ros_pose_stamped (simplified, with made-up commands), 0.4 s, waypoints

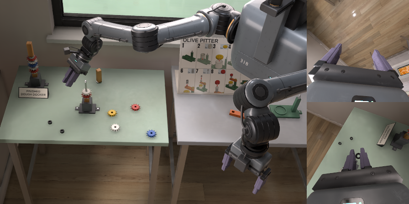R 523 -648 151, 64 -9 -77, -14 -99 0, 17. L 593 245 461, 0 0 -100, 0 100 0, 94. Base. Camera 1263 458 1390, -54 -44 -72, -69 72 7
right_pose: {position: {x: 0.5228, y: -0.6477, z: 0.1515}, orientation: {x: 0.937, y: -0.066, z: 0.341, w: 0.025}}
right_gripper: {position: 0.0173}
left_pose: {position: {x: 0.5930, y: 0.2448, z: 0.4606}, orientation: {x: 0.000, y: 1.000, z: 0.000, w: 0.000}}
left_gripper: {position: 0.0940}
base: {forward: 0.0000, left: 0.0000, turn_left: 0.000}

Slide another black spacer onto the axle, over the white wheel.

right_pose: {position: {x: 0.4840, y: -0.5845, z: 0.2069}, orientation: {x: 0.928, y: -0.147, z: 0.338, w: 0.051}}
right_gripper: {position: 0.0115}
left_pose: {position: {x: 0.5930, y: 0.2449, z: 0.4607}, orientation: {x: 0.000, y: 1.000, z: 0.000, w: 0.001}}
base: {forward: 0.0000, left: 0.0001, turn_left: 0.000}
